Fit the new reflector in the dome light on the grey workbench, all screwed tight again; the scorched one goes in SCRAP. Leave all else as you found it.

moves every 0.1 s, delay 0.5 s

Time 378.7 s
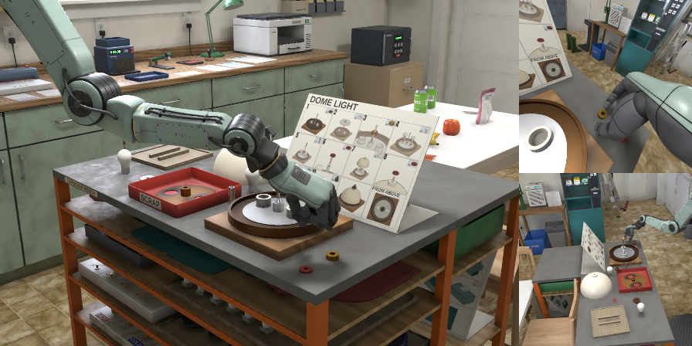C518 R531628558515594532590500456023t520527648i520586650m508552589r486549580e412561573

hold
hold
hold
hold
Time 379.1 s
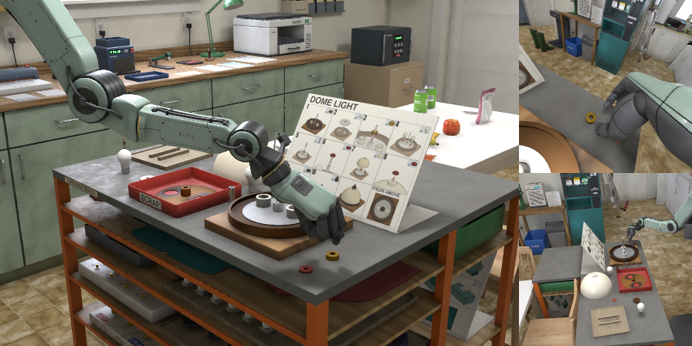C518 R534633551521594528578500438023t520527648i520586650m508552589r486549580e415559573

hold
hold
hold
R506508508
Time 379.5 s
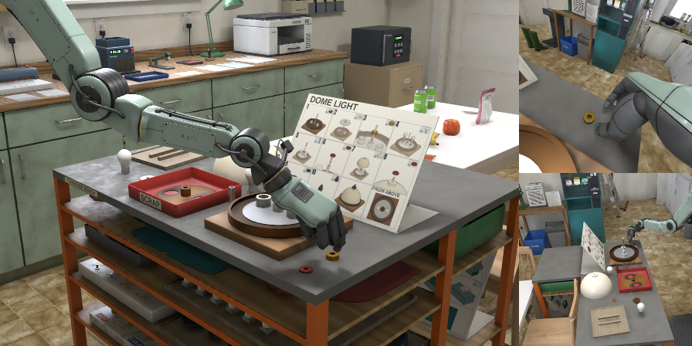C518 R534634551522594527577500436023t520527648i520586650m508552589r486549580e416559573

R512516515500501500500
R513519514
R508519509
R503511505
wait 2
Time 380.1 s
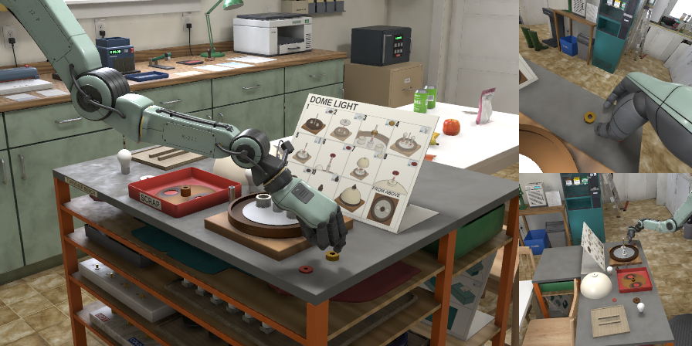C518 R537638554522594527577500436023t520527648i520586650m508552589r486549580e420556574

Ri500498500
Rt500504500i501495500
Rt500507500i501492500
Rt500511500i501490500
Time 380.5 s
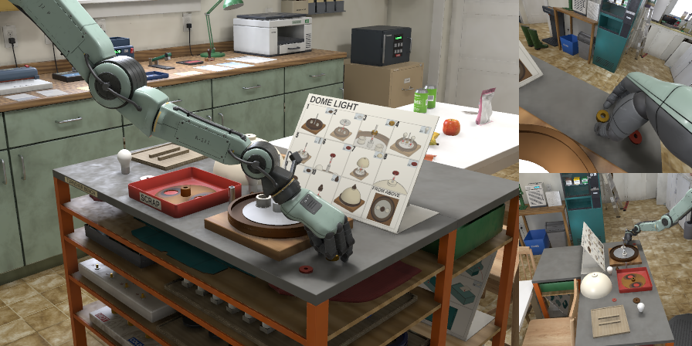C518 R539643557522594527577500436022t520528648i520585650m508552589r486549580e426552574

Rt500502500i500497500
Rt500506498i501493498m500500498r500500498
Rt500511497i502488496m500500496r500500496
Rt500513497i502487496
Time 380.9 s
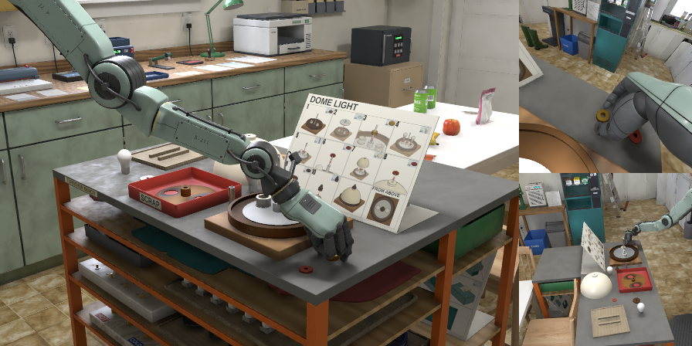C518 R539643557522594526577500436018t520530648i520581650m508552589r486549580e425552574

Rm500500496r500500496
Rt500513497m500500496r500500497
Rm500500496r500500497
Rm500500496r500501497
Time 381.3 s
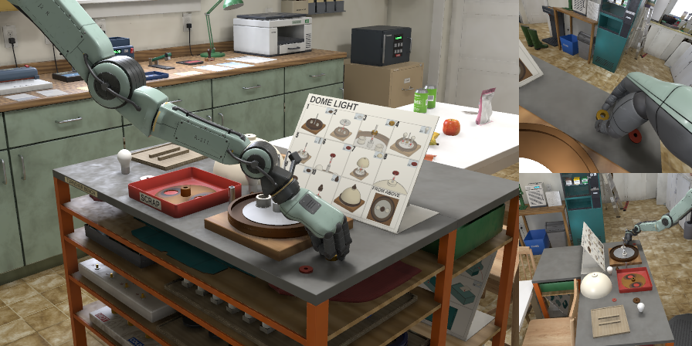C518 R539643557522594527577500436012t520534648i521576650m508552587r486549578e425552574

hold
R500499499m500500496r500501497
R501488499
R500475500t501507499i500494499m500501497r500501497
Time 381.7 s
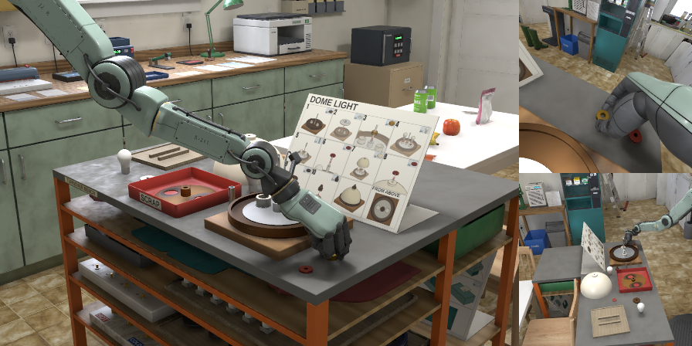C518 R539643557522594526577500436011t520534648i521576649m508552583r486549574e425552574

R498466503t502505499i500496499m500501498
R496461506t502506499i500495499r500501498
R495461508500498500500t502508498i501493498r500501499
R494467511500494500500t501509498i501491498
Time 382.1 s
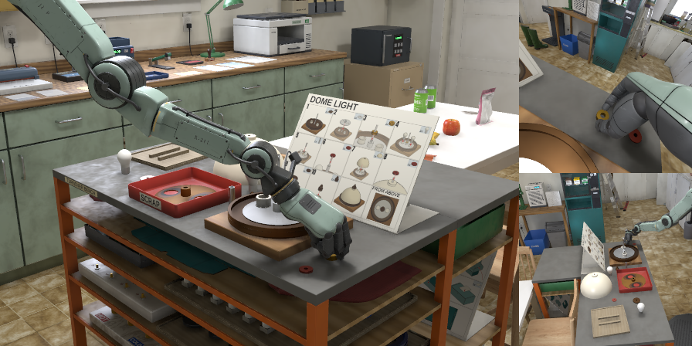C518 R539641556522594526577500436011t519534648i521576649m508553578r486550570e424553574

R494474512500489501500t501511497i501490497
R495480511501485501500t501512497i502489497
R495484510501483500500t501513497i502488497
R494486510501482500500i502487497m500501500
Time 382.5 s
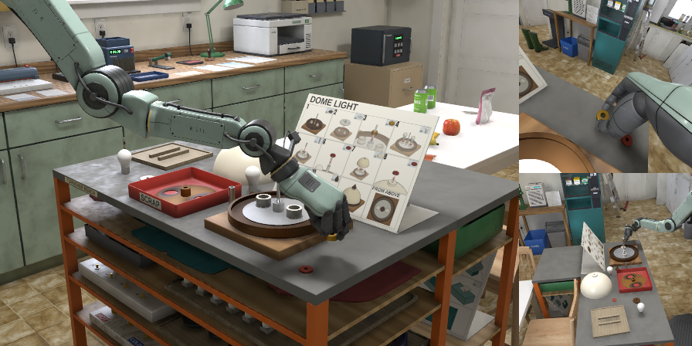C518 R538627558522594526577499436012t520534648i521577650m508554576r486551568e415559577

R494487511501481500500
R494487512500482500500
R493487513500482500500
R492489514501482500500
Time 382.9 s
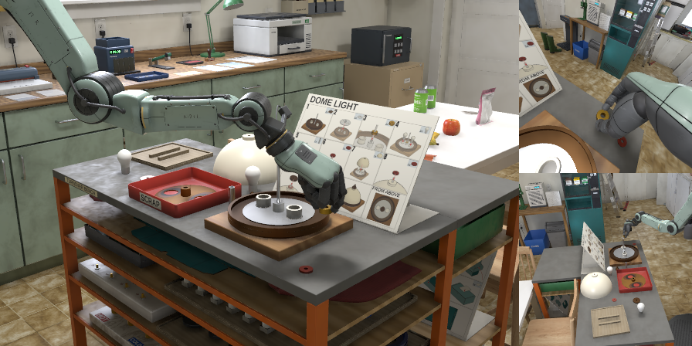C518 R534615564516594530588500453011t520535648i521576650m508553576r486551568e413561576

R491489515501482500500
R491489516501482500500
R492490515501482500500
R492490515501482501500
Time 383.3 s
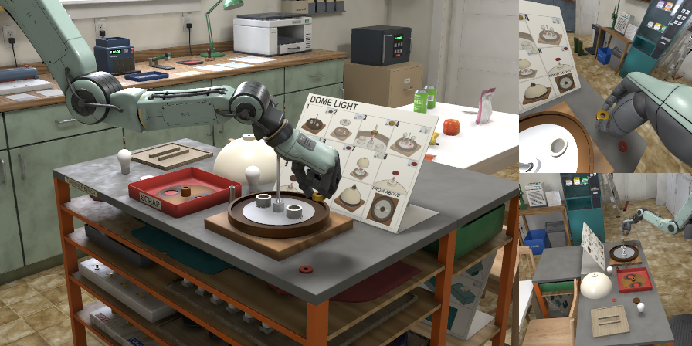C518 R531609569507594533598500479012t520535648i521576650m508554576r486551568e413560574

R491489516500482501500t503513496
R491489516500482500500
R491489516501483500500
R492489516501483501500
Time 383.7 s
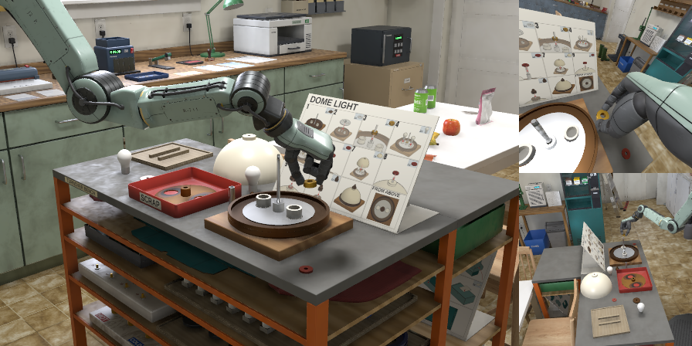C518 R526605576498594534600499507012t520535648i521576650m508554576r486551568e415559573

R492490516500482501500
R491490517500482501500
R491490517501482500500
R491489516501482500500
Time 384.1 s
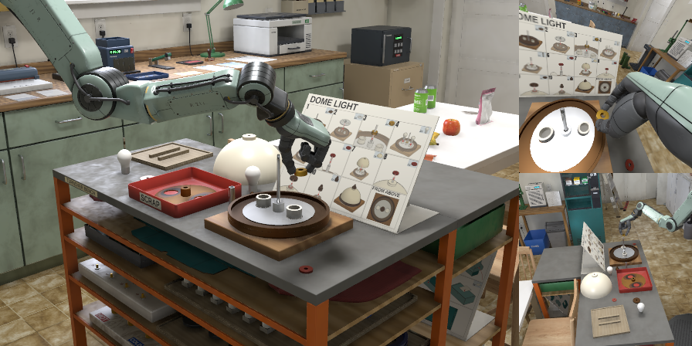C518 R522601582490594532595499530012t521535648i521576650m508554576r486551568e418557573

R491489516500482501500
R491490517500483501500
R492493515500484501500
R493500511501488501500t500511498i501489497
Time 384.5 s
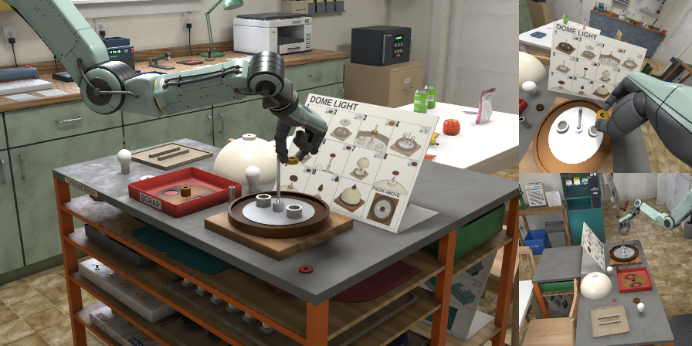C518 R518596590482594528584500555012t521535648i521576650m508554576r486551568e423554573

R496504508501492500500t501512497i502488496
Rt500509498i501492497
Rt501505499i501495499
Rm500499501
